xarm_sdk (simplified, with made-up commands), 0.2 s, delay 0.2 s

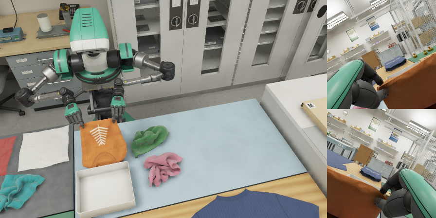R 599 -82 1005, 60 29 -74, 77 5 64, 0, tips 17 41 123, 16 59 125, 7 45 63, -11 42 56, -22 41 51. L 590 83 1002, 64 -19 -74, -76 -6 -64, 0, tips 17 -41 123, 16 -56 125, 6 -45 63, -10 -43 56, -22 -42 51. Base. Camera 1596 173 2077, -69 13 -71, 19 98 -1
right.set_servo_cartesian([598.7, -81.9, 1005.1, 139.3, -11.2, 103.2])
right.set_gripper_position(0)
right.move_thumb(16.9, 41.3, 122.9)
right.move_index(15.9, 58.7, 125.1)
right.move_middle(6.9, 44.7, 63.0)
right.move_ring(-10.5, 42.5, 56.0)
right.move_little(-22.0, 41.4, 50.9)
left.set_servo_cartesian([589.8, 82.5, 1002.1, -139.2, -10.7, -94.7])
left.set_gripper_position(0)
left.move_thumb(16.7, -41.1, 122.8)
left.move_index(16.3, -56.4, 124.7)
left.move_middle(6.4, -44.7, 63.1)
left.move_ring(-10.1, -43.2, 56.1)
left.move_little(-21.8, -42.0, 51.2)
base.move(0.0, 0.0, 0.0)

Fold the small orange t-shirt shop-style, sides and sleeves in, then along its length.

right.set_servo_cartesian([586.9, -82.7, 994.1, 137.8, -10.8, 103.4])
right.move_thumb(19.9, 74.5, 104.1)
right.move_index(22.9, 23.0, 104.7)
right.move_middle(6.8, 44.8, 63.0)
right.move_ring(-10.7, 42.7, 55.8)
right.move_little(-21.3, 40.6, 51.6)
left.set_servo_cartesian([579.0, 81.8, 991.6, -138.2, -10.5, -94.9])
left.move_thumb(19.7, -73.1, 104.6)
left.move_index(23.2, -22.3, 104.6)
left.move_middle(6.4, -44.8, 63.1)
left.move_ring(-10.4, -42.7, 56.3)
left.move_little(-21.3, -41.6, 51.2)
